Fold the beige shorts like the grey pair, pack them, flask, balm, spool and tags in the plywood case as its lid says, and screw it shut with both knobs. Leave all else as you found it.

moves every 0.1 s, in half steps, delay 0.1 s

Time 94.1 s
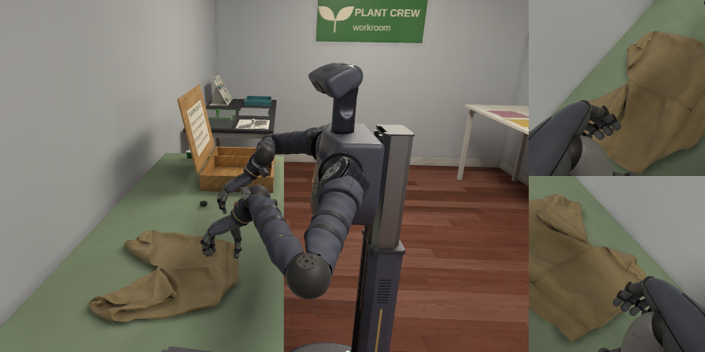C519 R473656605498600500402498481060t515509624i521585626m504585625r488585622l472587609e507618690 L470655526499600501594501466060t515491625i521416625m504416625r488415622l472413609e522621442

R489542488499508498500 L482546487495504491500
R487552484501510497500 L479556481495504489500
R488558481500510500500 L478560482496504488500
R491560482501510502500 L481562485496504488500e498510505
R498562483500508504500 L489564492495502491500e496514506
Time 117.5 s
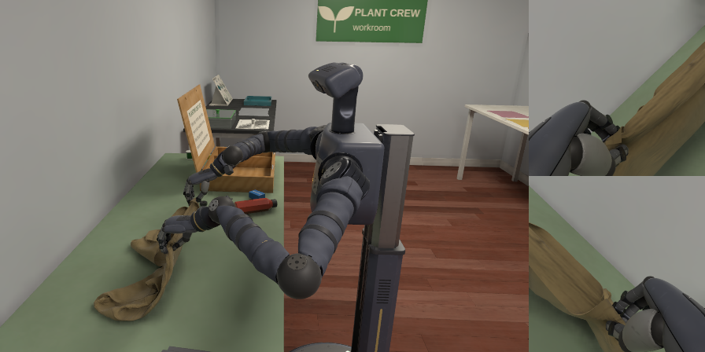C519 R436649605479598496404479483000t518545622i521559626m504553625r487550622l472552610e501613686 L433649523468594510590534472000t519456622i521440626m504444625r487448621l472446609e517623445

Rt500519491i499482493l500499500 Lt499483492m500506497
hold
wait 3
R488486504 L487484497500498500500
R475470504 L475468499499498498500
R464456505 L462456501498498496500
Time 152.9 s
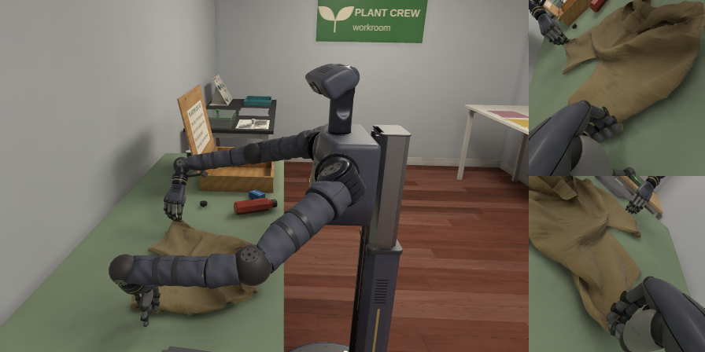C519 R413684645499600495488495401000t515547621i522556625m504554624r487551621l472552609e490622673 L420685495500600496493496400050t515485625i521419625m504421625r488420621l473418610e493628465

R500500500 L499474480506496499500i500502500
L499482485
L499490494502498499500
hold
hold
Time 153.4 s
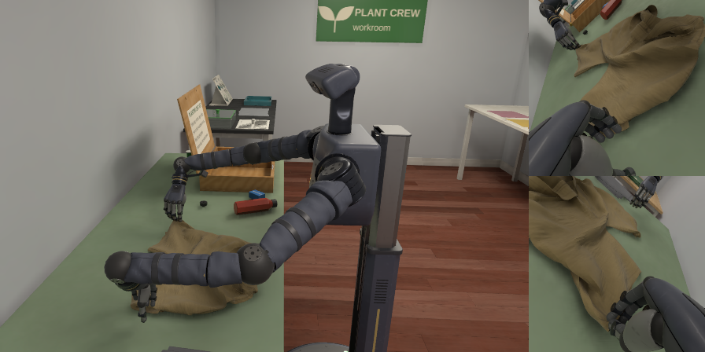C519 R413684645499600495488495401000t515547621i522556625m504554624r487551621l472552609e490622673 L420680491500600500496500400050t515485625i521421625m504421625r488420621l473418610e493627463

L500500500
L500500500498498501500
L501500502500492500500
L502498504500484500500
L503498505500476500500e522500478
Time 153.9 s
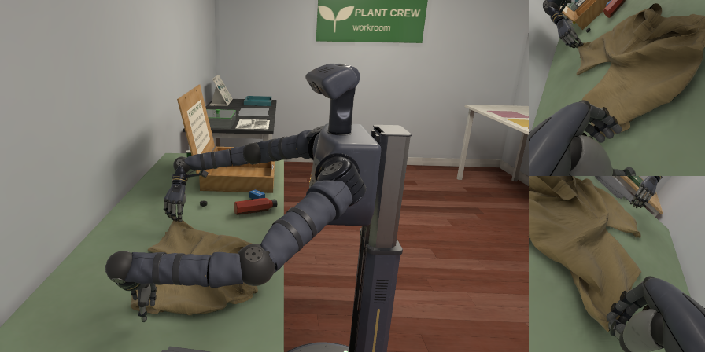C519 R413684645499600495488495401000t515547621i522556625m504554624r487551621l472552609e490622673 L420680492500600500502500400050t515485625i521421625m504421625r488420621l473418610e495627462

L502498508500470500500
L502498508500466500500
L502498508500464500500
L500498509501464502500
L503498510501464502500
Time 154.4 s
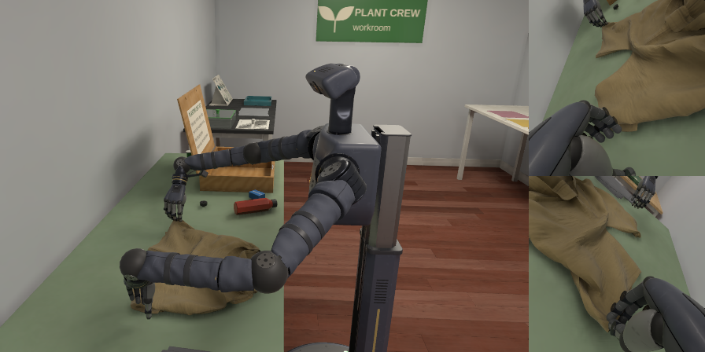C519 R413684645499600495488495401000t515547621i522556625m504554624r487551621l472552609e490622673 L421679494500600500533500405050t515485625i521421625m504421625r488420621l473418610e502628455

L502498508500464500500
L502498508500464500500
L501498511500466500500
L501498511500466500500
L501500511501464502500e517490485
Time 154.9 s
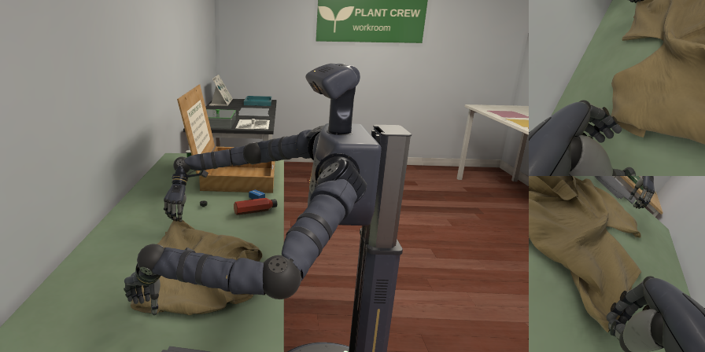C519 R413684645499600495488495401000t515547621i522556625m504554624r487551621l472552609e490622673 L421679496500600500561500421050t515485625i521421625m504421625r488420621l473418610e508628451

L501500511501464502500
L501498511501464502500
L500500513501464502500
L500500513501466502500
L500500513503466501500
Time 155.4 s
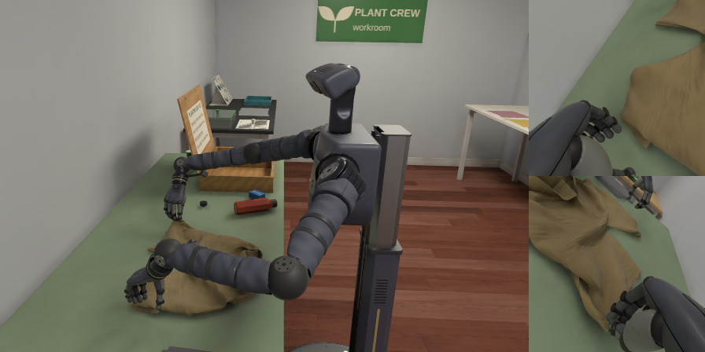C519 R413684645499600495488495401000t515547621i522556625m504554624r487551621l472552609e490622673 L421679500498600500584501445050t515485625i521421625m504421625r488420621l473418610e511626448

L500500513503464501500
L499500512501466502500
L501500511501472502500
L502500508501478502500
hold
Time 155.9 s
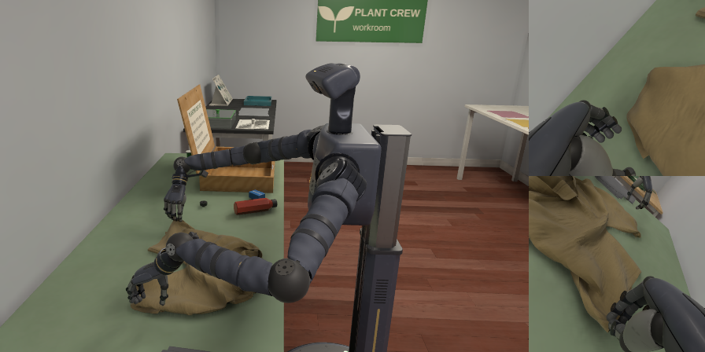C519 R413684645499600495488495401000t515547621i522556625m504554624r487551621l472552609e490622673 L421679502497600501596504471050t515485625i521421625m504421625r488420621l473418610e512629449

hold
hold
L496508502
L494518505
L494530510501500502500
L493538513
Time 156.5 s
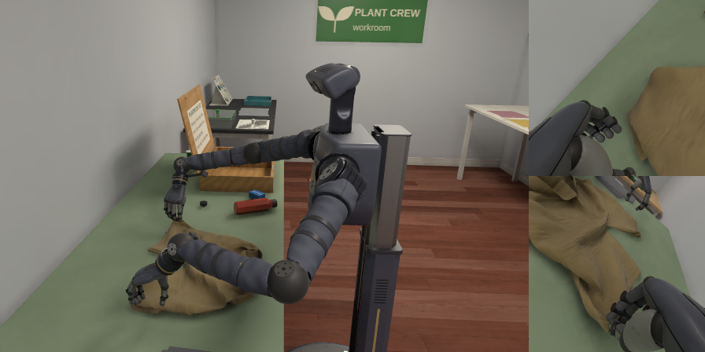C519 R413684645499600495488495401000t515547621i522556625m504554624r487551621l472552609e490622673 L420681503496600501596504472050t515485625i521421625m504421625r488420621l473418610e511631450

L494544510
L496544506
L499536503
L501524502
L501512502
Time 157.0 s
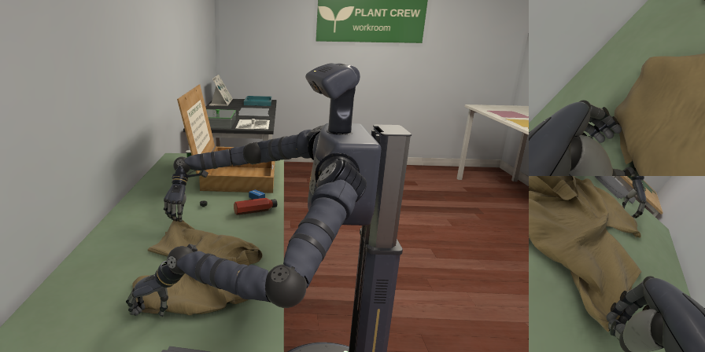C519 R413684645499600495488495401000t515547621i522556625m504554624r487551621l472552609e490622673 L419691505496600502596505472050t515486625i521421625m504421625r488420621l473418610e511635453

hold
hold
Lt501496500i500504500m500504500r500504500l500502500
L502512499t501495500i500505500m500505500r500505500l500508500
Li500505500m500505500l500503500
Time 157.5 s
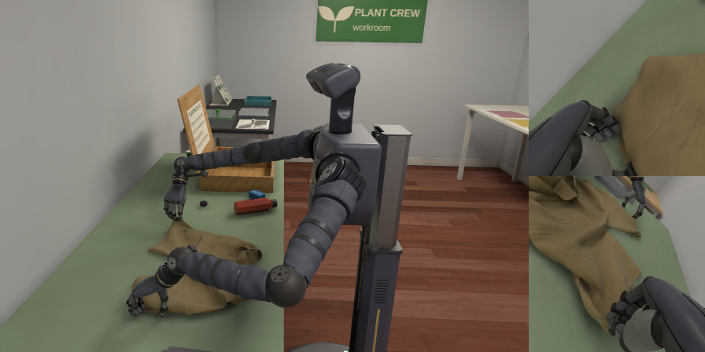C519 R414684645499600495488495401000t515547621i522556625m504554624r487551621l472552609e490622673 L419691505496600501596504472048t514486624i521423626m504422625r488422621l473419610e511635453

Li500505500m500505500r500505500l500503500
Lt501495500m500504500l500503500
Ll500503500
Lt501496500i500502500m500501500r500506500l500507500
Lt501487499i500506499m500502500r500506500l500506500
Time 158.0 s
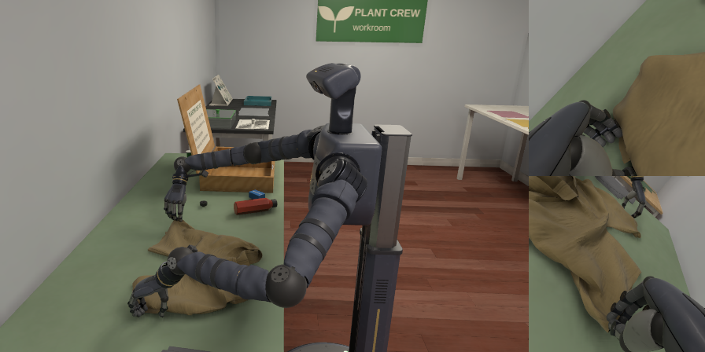C519 R414684645499600495488495401000t515547621i522556625m504554624r487551621l472552609e490622673 L419691505496600501596504472041t514485624i520429626m504429625r488428621l473426610e511635453

Lt502478496i500511498m500505499
Lt503472494i500513497m500506498r500503500l500503500
Lt502475493i500512497m500508498r500504500l500504500
Li500509498m500507499r500505500l500506500
Lt500492498i500507499m500506500r500506500l500506499
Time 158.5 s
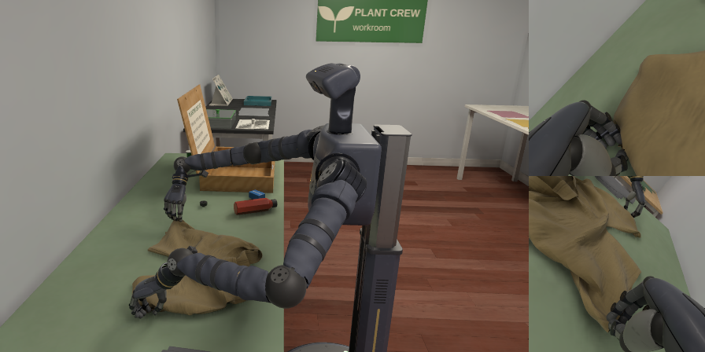C519 R413684645499600495488495401000t515547621i522556625m504554624r487551621l472552609e490622673 L419692505496600502596505472003t517458619i521443622m504436623r488436621l473434610e511635453

Lt501493498i500507498m500505499r500505500l500505499
Lt501492498i500508498m500505499r500505500l500504500
L502506499500500500500t501492497i500509497r500504500l500504500
Lt501491497i499510497m500503500r500504500l500504500
Lt501489496i499511497m500503500r500503500l500504500
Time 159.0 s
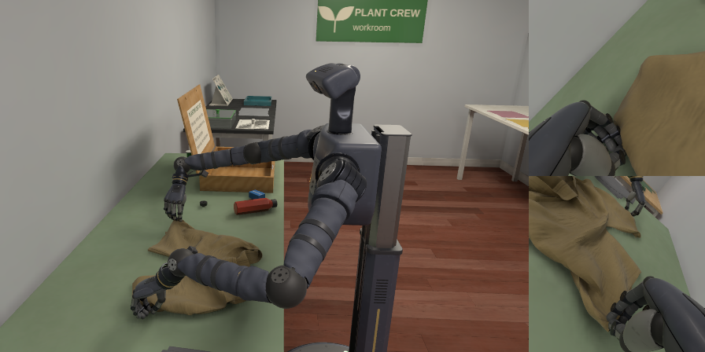C519 R413684645499600495488495401000t515547621i522556625m504554624r487551621l472552609e490622673 L419692505495600502596506472000t517457620i521443624m504444622r488443621l473441609e511635453

hold
Lt501488495i500512496m500503500r500503500l500502500
Lt501487495i499513496m501503500l500502500
Lr500503500l500502500
Lt501486495i499514496m500502500l500502500
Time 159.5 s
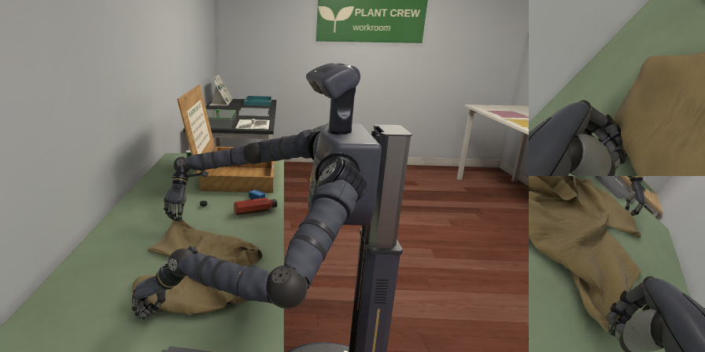C519 R414684645499600495488495401000t515547621i522556625m504554624r487551621l472552609e490622673 L419692505494600502596506472000t516458621i520444625m505449623r488448621l472446609e511635453

Lt501485494i500515495m500502500r500502500l500502500
Lt502484494m500502500r500502500l500502500
Lt501483493i499516494m500503499r500503500l500503500
hold
Lt502483493
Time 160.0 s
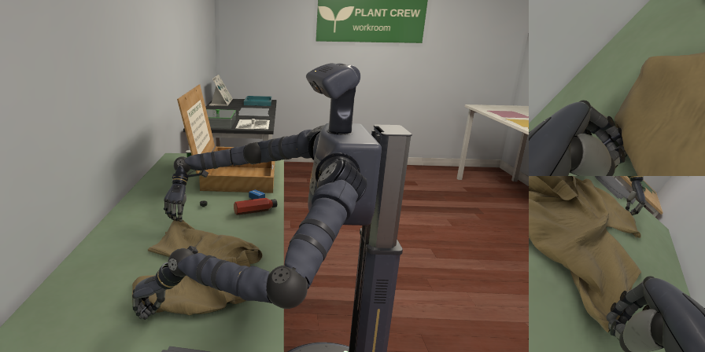C519 R414684645499600495488495401000t515547621i522556625m504554624r487551621l472552609e490622673 L419691505494600502596506472000t516457622i522446626m504451623r488452621l472450609e511635453

Li497516494m500503500r500501500l500501500
L502506499
L500500496t502482492m500503499r500501500l500501500
L497492490t503481492i499517493m500503499
L496480488499502498500
L494474487500508500500i501518493
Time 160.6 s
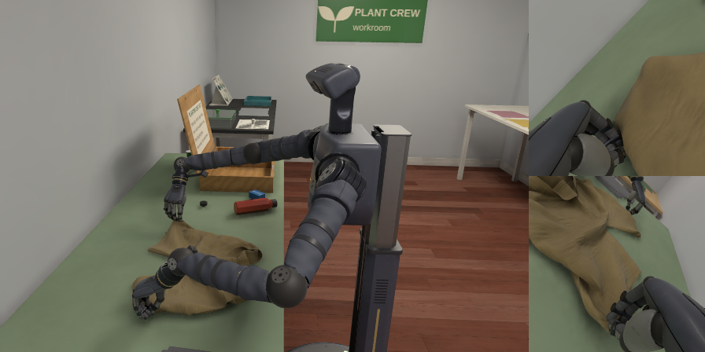C519 R413684645499600495488495401000t515547621i522556625m504554624r487551621l472552609e490622673 L419690504495600502596505472000t513457622i518445626m504452623r488453621l472451609e511634452

L490474485498514501500m501503498
L488476481500518500500t504481491m501504498
L487476482500520500500t503483492i494514494
L488482486500516500500i494509496
L493486490500512500500
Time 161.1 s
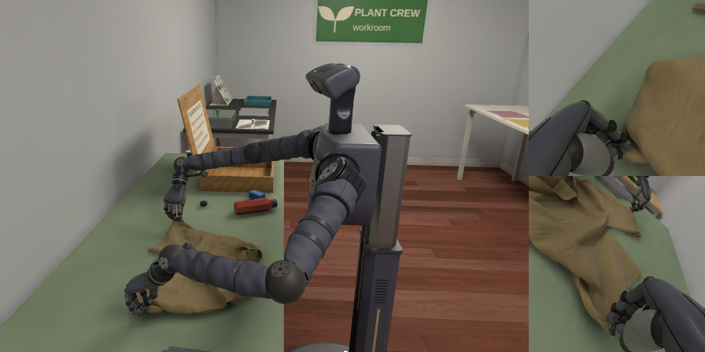C519 R413684645499600495488495401000t515547621i522556625m504554624r487551621l472552609e490622673 L416684500495600502591505458000t514452621i524452625m504450624r488453621l472451609e510630451

L497490495i497511495e497486495
L498494496501502502500e498490496
hold
hold
hold
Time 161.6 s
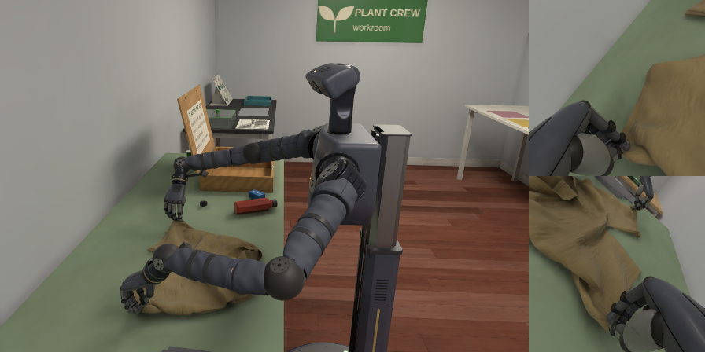C519 R413684645499600495488495401000t515547621i522556625m504554624r487551621l472552609e490622673 L415682499495600503589506454000t514452621i524453625m504450625r488453621l472451609e509628450

hold
L501502502
L503502501
hold
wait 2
R495496498500504500500 L496496496499502498500
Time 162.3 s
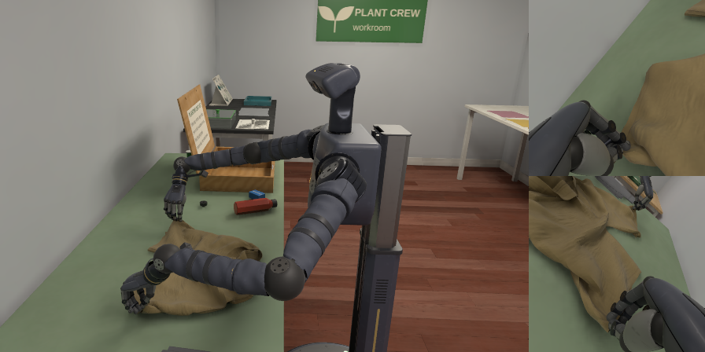C519 R413684645499600495488495401000t515547621i522556625m504554624r487551621l472552609e490622672 L415682499495600503589506454000t514452621i524453625m504450625r488453621l472451609e509628450

R489492496500510500500 L487492488499504498500
R484488495500514500500 L478488482500504500500
R481486494500516500500 L473486478501506502500
R478484491500518500500 L473484478500506500500
R478484491500520500500 L472484476500506500500
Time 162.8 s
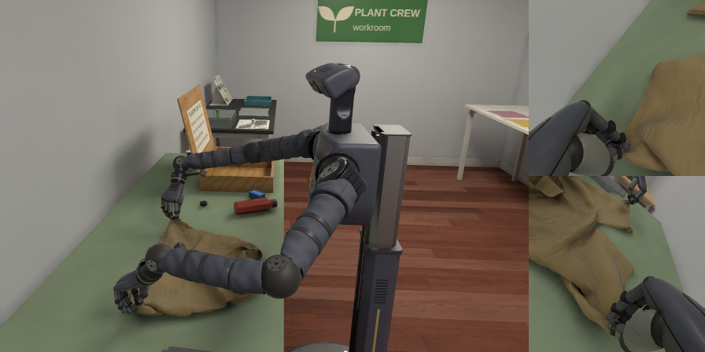C519 R410681644499600495477495403000t515547621i522556625m504554624r487551621l472552609e489621672 L410680495496600503587505451000t514452621i524453625m504450625r488453621l472451609e506627452

R478484491500520500500 L470484477500506500500
R479486493500518500500 L470484477500506500500
R477490494498518501500 L468490480501504502500
R475496495499518503500 L466498481501504502500
R474500497499516503500 L463502485
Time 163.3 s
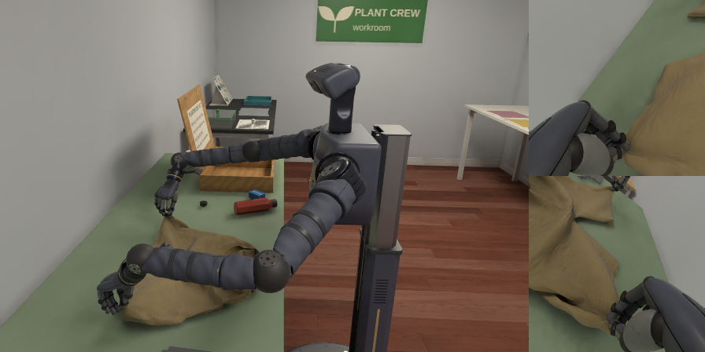C519 R404678642498600495460494408000t516547621i522556625m504554624r487551621l472552609e488620671 L402677489495600503584506447000t514451621i524453624m504450625r488453621l472451609e500627457

R473502500498516501500 L461504486499502503500
R473502500498518501500 L462504488
R474502497498516501500 L462506488501502502500
R474502497499516503500 L461504486502502504500
R475502499499516503500 L464506487
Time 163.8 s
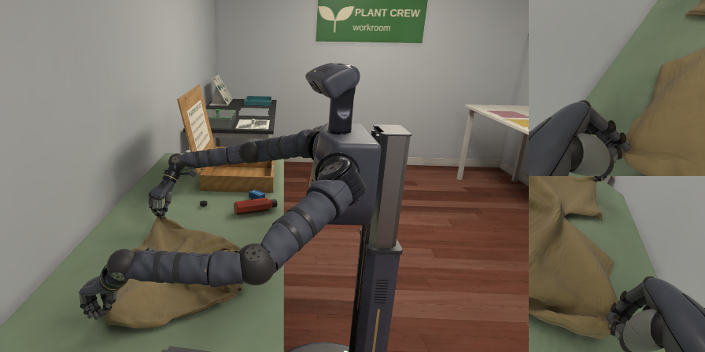C519 R396679641496600494447493416000t516547621i522556625m504554624r487551621l472552609e485620667 L392678486494600504583507445000t514451621i524453624m504450625r488453621l472451609e491627466

R478502500498514501500 L470504490
R484502499498510501500i498487495 L479502493499502503500
hold
L496500497500500500500
L500498500
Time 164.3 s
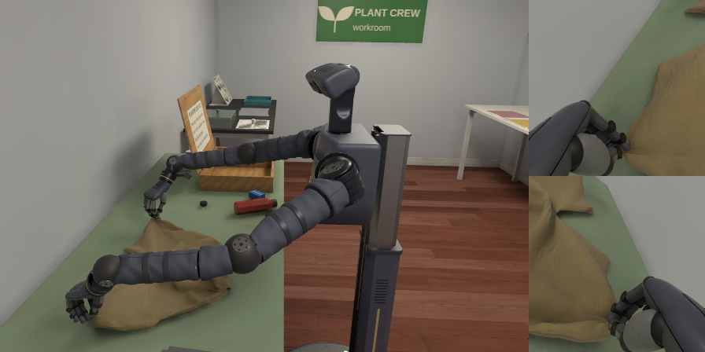C519 R392679641495600493440491421000t515547621i522556625m504554624r487551621l472552609e484620665 L386679484493600505582509444000t514451620i524453624m504450625r488453621l472451609e486625472

hold
R498500501
hold
R500498500
hold
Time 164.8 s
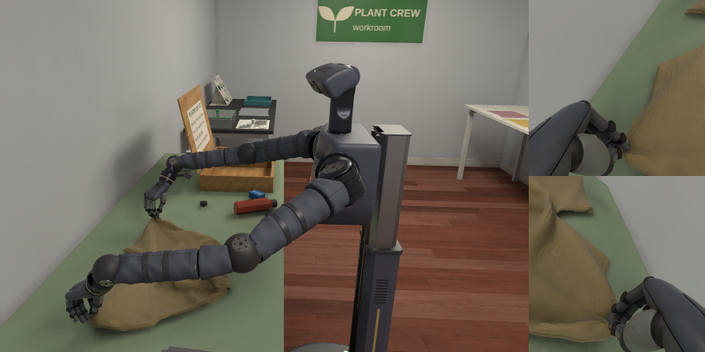C519 R392679641495600493440491421000t515547621i521556625m504554624r487551621l472552609e484620664 L386679484493600505582509444000t514451620i524453624m504450625r488453621l472451609e486625472

hold
hold
R501500502
L499498498
R501498502
hold
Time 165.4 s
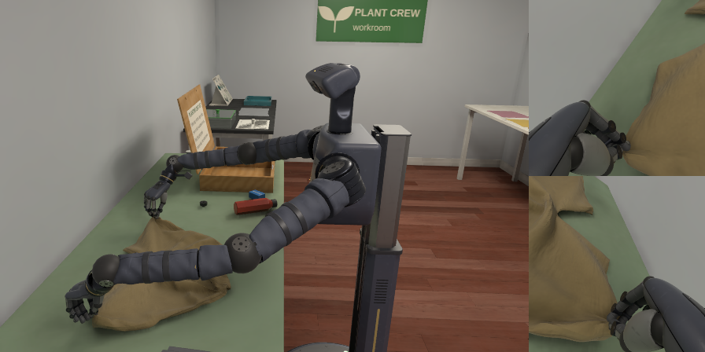C519 R392679641495600493440491421000t515547621i521556625m504554624r487551621l472552609e484620665 L386679484493600505582509444000t514451620i524453624m504450625r488453621l472451609e486625472

hold
hold
hold
R497506499500502500500 L496506502
R494514496500506500500 L493514504500498500500
R488522495500508500500 L487522506
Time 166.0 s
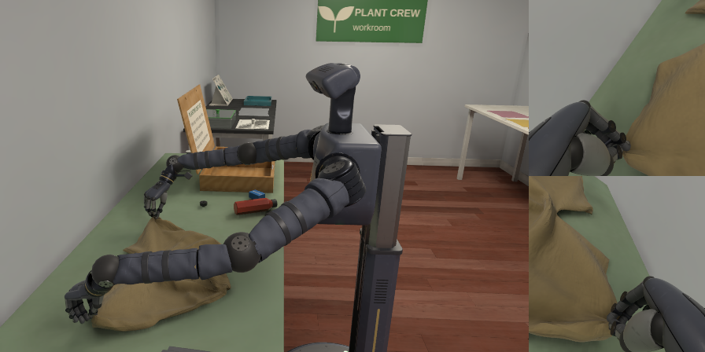C519 R392680641495600493438491422000t515547621i521556625m504554624r487551621l472552609e484621664 L385680484493600505583509444000t514451620i524453624m504450625r488453621l472451609e485625474

R484528495500510500500 L486528507500498500500
R483530493500512500500 L484530508500496500500
R483528493500512500500 L481528507
R486522494501508502500 L485520505
R489518496501506502500 L493516508498498501500e464472558
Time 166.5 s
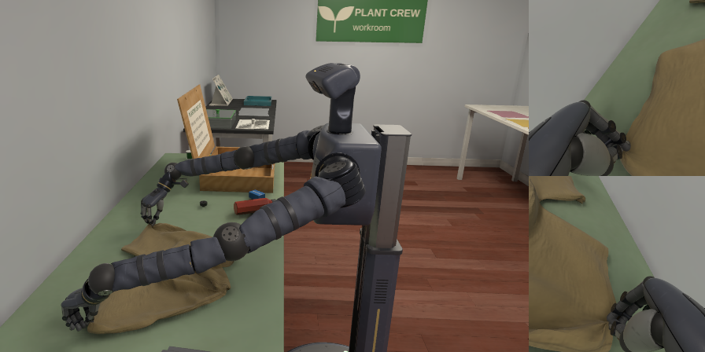C519 R387687639494600493431491428000t515547621i521556625m504554624r487551621l472552609e480622655 L381687486493600505584509446000t514451621i524453624m504450625r488453621l472451609e477621487

L498510505e481484534
Le491494513
L501498497500500500500
R500500500 L502500499
hold
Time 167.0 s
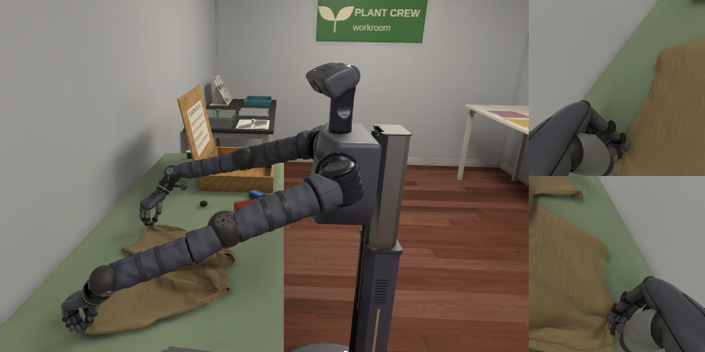C519 R387689639494600494430491429000t515547621i521556625m504554624r487551621l472552609e480622652 L381688487493600504584509447000t514451620i524453624m504450625r488453621l472451609e475619491

hold
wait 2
Rt502511495i499489496m500497499r500502500l500502500 Lt503490495i495507496m500504498r499498501l500498500
Rt501497500i499500499m500505500r500509501l498510501 Lt502504501i497497500m500493500r499488501l498491501
R500500500t500480503i500512500m500514501r500517501l499516501 Lt501521503i498482501m500486501r499479501l499480501
Rt500474503i500516500m500517501r500520500l500516500 Lt503528505i500480501m500483501r499478500l500478500
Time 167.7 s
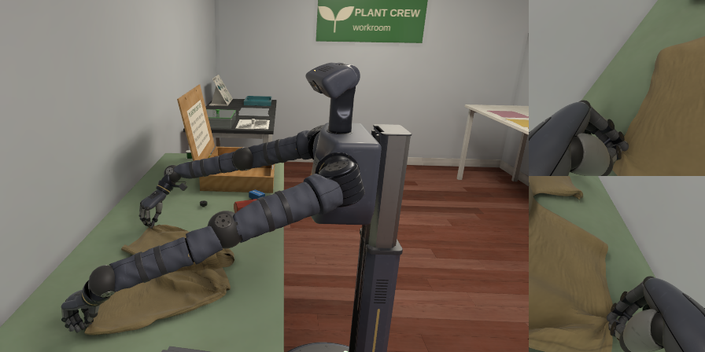C519 R387689639494600494430491429001t515543621i521559625m504559624r487559622l471561610e479622652 L381688487493600505584509447000t512453620i522449625m504444625r487443622l470442610e475619491

Rt500475503i500516500m500514501r500514499 Lt504531504i499478500r501485499
Rt500487501i500508500m500507500l501508499 Li498483499m500490500r501492499l502492499
Rt500496500 Lt500505500i499493500l501496499
Lt500499500i500499500
Rt500501500 Ll500499500
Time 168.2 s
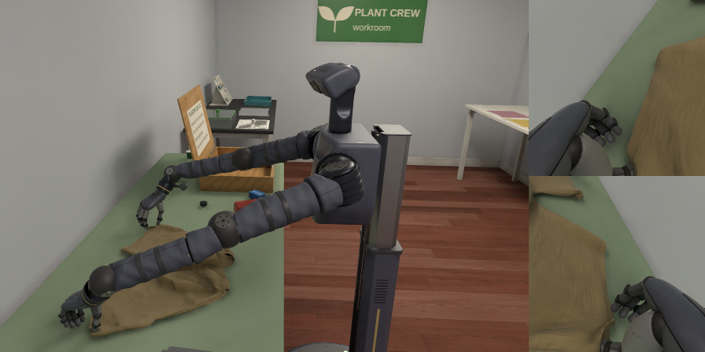C519 R387689639494600494430491429038t515520624i521573625m504573625r487573621l472574609e479622652 L381688487493600504584509447039t515481624i520425625m504428625r488427622l472425609e475619491

Lt500498500
hold
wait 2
R500484500t500497500i500502500m500502500r500503500l500503500 L499482498t500502500i500498500m500497500r500498500l500497500e518520460
R502468499501502497500 L499468498e529526438
R504458500t500498500m500502500 L502458495r500498500l500498500
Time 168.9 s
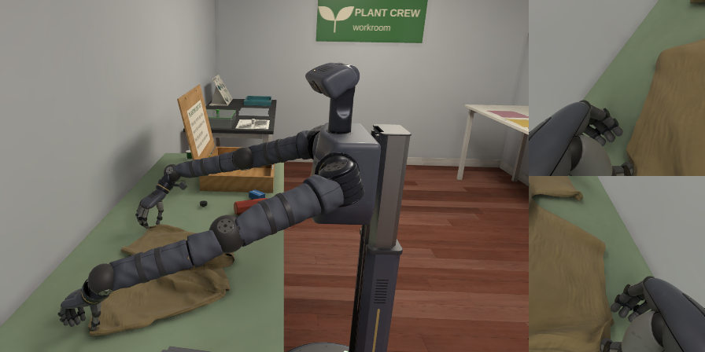C519 R387686639494600494430492429040t515519624i521574625m504574625r487575621l472577609e481622656 L380685486493600504584508447040t515480624i521425625m504426625r488425622l472423609e478622484

R504452500502504499500t500497500i500503500m500504500r500504500l500504500e512478546 L505456502499500498500t500504500i500497500m500497500r500496500l500497500
R504444500t500497500m500503500e510468546 L505444502r500497500
R504450500499504498500 L504448503499500498500
R503472501 L503470501
R500492500500500500500
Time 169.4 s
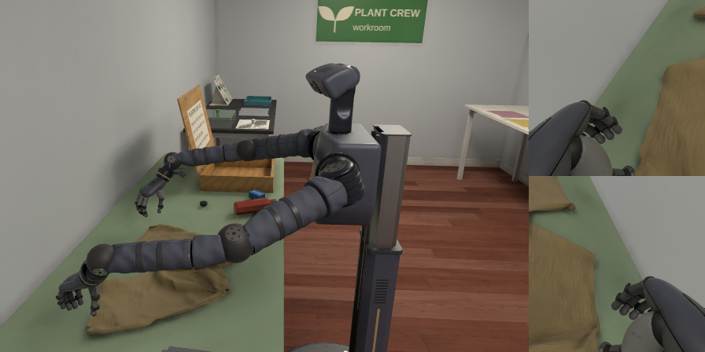C519 R388674639495600495428493431046t515516624i521577625m504578625r487578621l472580609e483616665 L382674487494600503584507447046t515484624i521423625m504423625r488422622l472420609e481621476

hold
hold
R502500499
hold
hold
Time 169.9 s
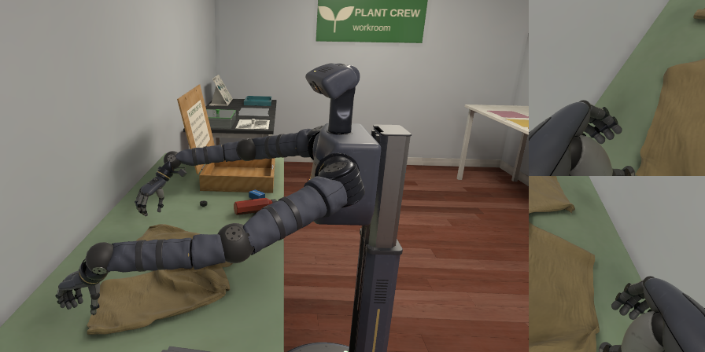C519 R388674639495600495428493431046t515516624i521577625m504578625r487579621l472580609e483616666 L381674487494600503584507447046t515484624i521423625m504423625r488422622l472420609e481621476

hold
R515482495502504499500i500501500 L517480507m500499500r500499500
R533460486502506499500t500499500m500501500l500501500 L534460514499498498500t500501500i500499500l500499500
R551444481501510497500 L554446518498498496500m500499500
R558438477503512496500t500498500i500502500m500502500r500501500 L560438521498496496500t500502500i500498500m500498500r500499500l500498500
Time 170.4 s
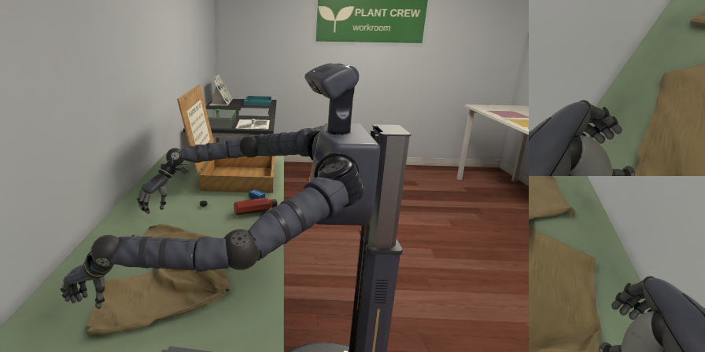C519 R394667637496600496425495434048t515515624i521578625m504578625r487579621l472581609e488612675 L388667489495600502585505448047t515484624i521422625m504422625r488421622l472419609e488621466

R561434474503512496500 L564434524499496494500m500499500r500499500
R563430470502512495500r500502500l500501500 L564432528499496494500t500502500m500498500r500498500
R566430471502514495500m500501500 L566432529
R568432470502514495500 L568432528497498495500e534468461
R571436468504514494500e522456525 L573434528496498493500
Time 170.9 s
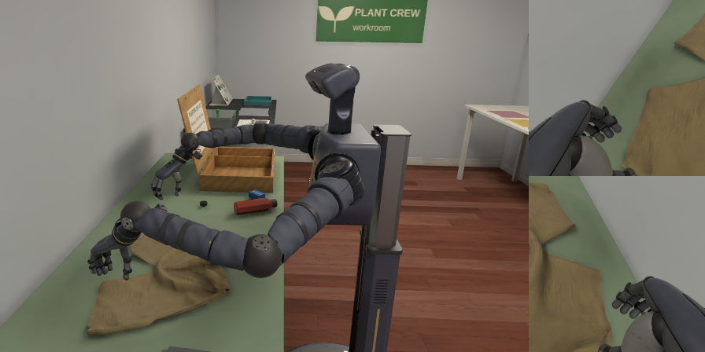C519 R411649629499600499417499444051t515514624i521580625m504580625r487580621l472582609e497602687 L405649496499600500587501451051t515486624i521421625m504420625r488419622l472418609e499615453

R571440468504512494500 L573438530498498492500
R573444468503512492500 L575444534499500494500
R574446465503512492500 L576446536499502494500
R572450466504512494500 L573450535496502493500
R569456468504510494500 L569452530496500493500
